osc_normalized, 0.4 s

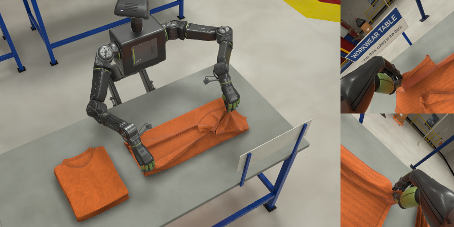R 672 -291 73, 10 2 -99, 98 14 10, 0, tips 16 43 122, 22 57 125, 4 55 123, -13 52 122, -28 54 110. L 638 210 187, 9 -1 -100, -99 5 -9, 0, tips 15 -44 122, 21 -55 125, 4 -51 124, -12 -49 122, -27 -50 109. Base. Camera 1625 -700 1721, -56 32 -77, 50 86 -1

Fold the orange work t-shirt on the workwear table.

[-0.067, -0.019, -0.033, 0.039, -0.079, 0.213, 1.00, 0.000, 0.000, 0.000, 0.000, 0.000, 0.000, 0.000, 0.000, 0.000, 0.000, 0.000, 0.000, 0.000, 0.000, 0.000, -0.294, 0.013, -0.135, -0.008, -0.090, -0.056, 1.00, 0.000, 0.000, 0.000, 0.000, 0.000, 0.000, 0.000, 0.000, 0.000, 0.000, 0.000, 0.000, 0.000, 0.000, 0.000, 0.000, 0.000, 0.000]
